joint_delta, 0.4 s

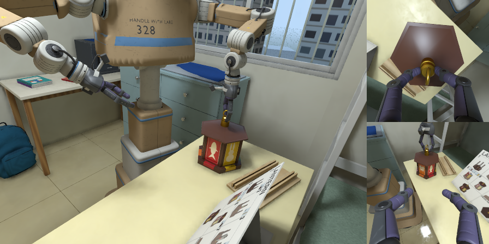R joints 30 82 -51 126 -34 18 141, 293 -223 337, 17 80 -57, 98 -21 0, 62, tips 0 -40 146, 0 39 147. L joints 88 20 -109 98 -71 -6 133, 365 179 223, 1 1 -100, -83 56 0, 25, tips 0 21 146, 0 -21 146. Torso joints 656. Base. Camera 914 -453 597, -72 53 -45, 56 82 7

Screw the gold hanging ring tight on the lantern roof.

R499499499499501500498501t500500500i500501500 L543484428511564527017486t500487495i500517494 T501 B500500500
